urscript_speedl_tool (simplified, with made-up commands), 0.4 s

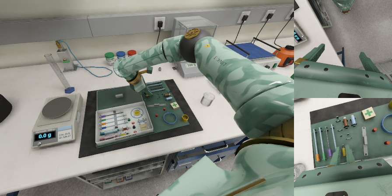R 12 464 476, 53 84 14, 26 0 -96, 17. L -462 270 -67, 1 100 0, -38 0 -92, 110. Base. Camera 508, 0 73 68, 100 0 0

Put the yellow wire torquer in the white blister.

right: speedl(in_tool([-0.012, 0.000, 0.018, 0.00, 0.00, 0.00]), a=5)
right: rq_move(216)
left: speedl(in_tool([0.000, 0.000, 0.000, 0.00, 0.00, 0.00]), a=5)
left: rq_move(0)
set_base([0.000, 0.000, 0.000])
